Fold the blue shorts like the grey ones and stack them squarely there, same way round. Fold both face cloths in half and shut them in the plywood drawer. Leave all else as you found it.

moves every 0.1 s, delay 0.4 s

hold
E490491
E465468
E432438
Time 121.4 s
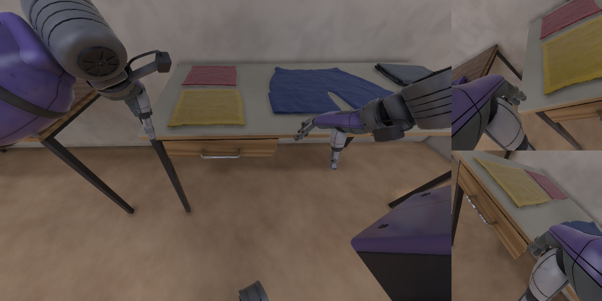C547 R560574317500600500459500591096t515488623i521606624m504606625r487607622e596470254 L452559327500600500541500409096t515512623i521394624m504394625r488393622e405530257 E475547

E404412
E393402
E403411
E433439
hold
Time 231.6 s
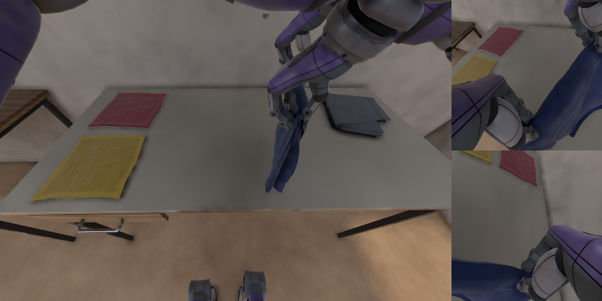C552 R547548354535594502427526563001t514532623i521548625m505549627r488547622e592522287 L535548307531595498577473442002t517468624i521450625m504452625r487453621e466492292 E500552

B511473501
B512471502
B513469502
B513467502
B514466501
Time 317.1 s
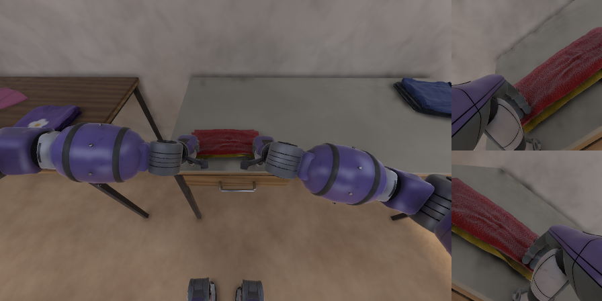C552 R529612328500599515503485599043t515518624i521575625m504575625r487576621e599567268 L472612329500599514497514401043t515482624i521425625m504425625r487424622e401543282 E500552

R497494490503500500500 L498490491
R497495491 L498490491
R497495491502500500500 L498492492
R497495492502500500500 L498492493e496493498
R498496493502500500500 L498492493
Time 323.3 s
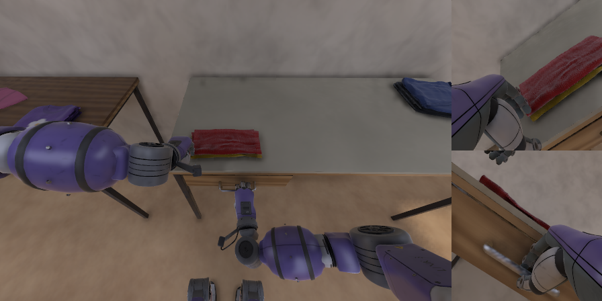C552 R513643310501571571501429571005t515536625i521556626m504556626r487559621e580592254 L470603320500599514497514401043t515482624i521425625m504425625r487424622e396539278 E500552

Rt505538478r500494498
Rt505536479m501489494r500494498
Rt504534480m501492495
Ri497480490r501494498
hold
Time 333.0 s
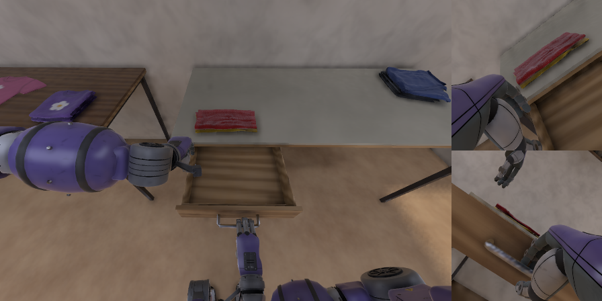C552 R513644275501572570501430572032t515525624i522573625m505571624r488571621e581598235 L470604320500599514497514401048t515485624i521422625m504422625r487422621e396539278 E500552

R500464495499500500500r500499500e511495493
R500461499498500500500e510495493
R501461504498500500500e510495492
R501460509497500500500
R501462516496500500500
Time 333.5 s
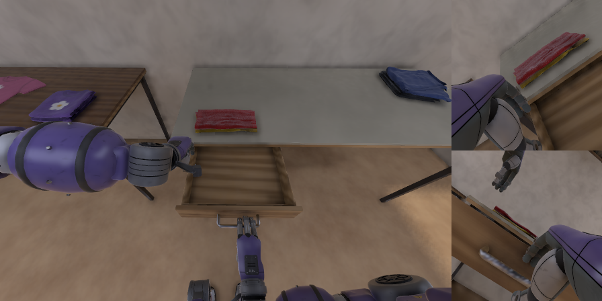C552 R513637273501573569501431572049t515515624i521578625m504579625r487580621e584597232 L470603320500599514497514401048t515485624i521422625m504422625r487422621e396539278 E500552

R502464524495500500500 L500500501
R504471534493500500500e504493523 L500500503
R505480541492500500500e504491529 L500500505
R506485546492500500500e504489531 L501500507
R506488548492500500500e504488530 L501499509
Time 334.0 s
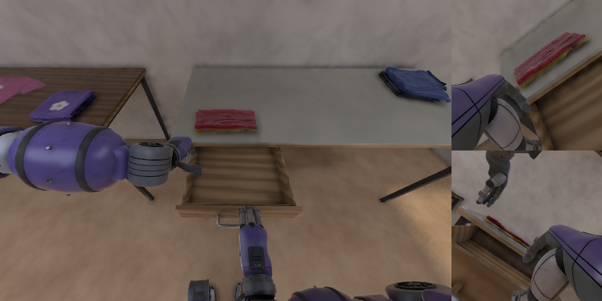C552 R513617276501576565501435576048t515515624i521578626m504578625r487579621e588595231 L470603320500599514497514401048t515485624i521422625m504422625r487422621e396539278 E500552

R506490549492500500500e504486530 L500499512
R507492549491500500500e504484530 L500499515
R509493551490500500500e504482529 L501500520500499500500
R510494550490500500500e503481527 L503500526
R510495550490500500500e502481526 L504500531
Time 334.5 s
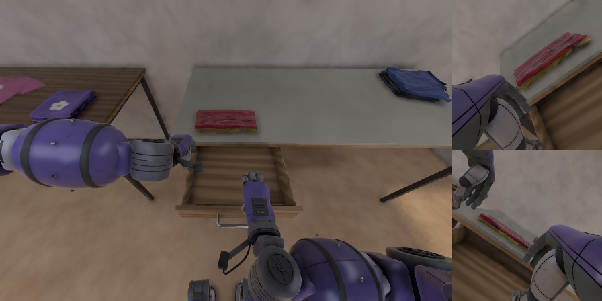C552 R516607297501585553501447585048t515515624i521578626m504578625r487579621e591590245 L470603322500599514497514401048t515485624i521422625m504422625r487422621e397539279 E500552

R510496548490500500500e500483524 L503500533499500500500
R509497548490500501500e497484523 L502500534499499500500
R509498547491500501500e495485523 L502499534
R508499545492500500500e492487521 L502500533
R508501544493500500500e490489520 L502501533500500500500
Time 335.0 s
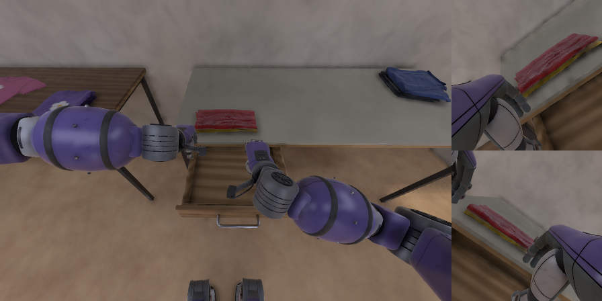C552 R521604322501592538501462592048t515515624i521578626m504578625r487579621e592581259 L471603334500599514497514401048t515485624i521422625m504422625r487422621e400538282 E500552

R507502543494500500500e488489519 L502502532
R507505542495500500500e487490518 L502505532499500500500
R506505540495500500500 L502506531
R505506538495500500500 L502507530
R505507538496500500500 L502507530
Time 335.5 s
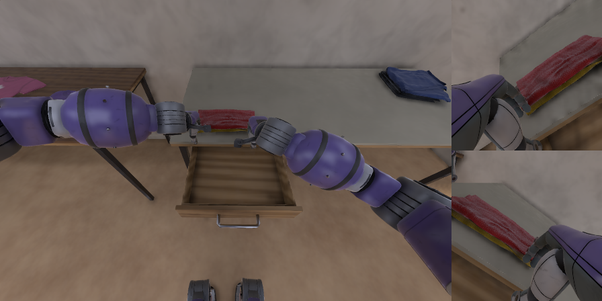C552 R525603346501597523501477597048t515515624i521578626m504578625r487579621e589573271 L473604351500599512498512401048t515485624i521422625m504422625r487422621e407536288 E500552

R505508534496500500500 L501506528500500499500
R503506521 L501504518
hold
R500500500 L500500500
hold
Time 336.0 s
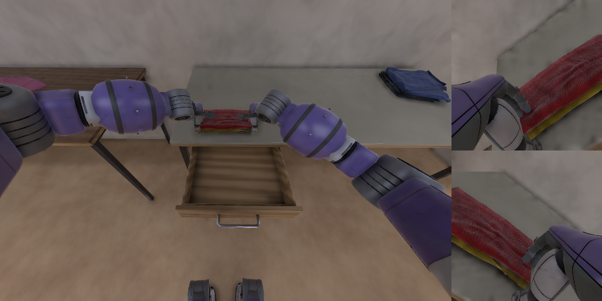C552 R529606367500599513501487599048t515515624i521578626m504578625r487579621e580569281 L474607368500599511498511401048t515485624i521422625m504422625r487422621e417538293 E500552

hold
hold
R500501500 L499500501
hold
hold
